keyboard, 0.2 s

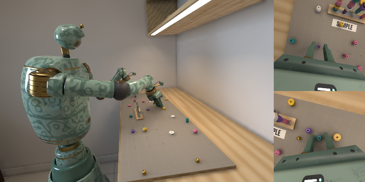R 130 363 963, 40 88 27, 56 0 -83, 33. L -43 323 1236, 48 88 5, 9 0 -100, 28. Base. Camera 391, -2 25 97, 100 8 0

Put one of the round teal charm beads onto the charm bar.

R> d1 f1 x18
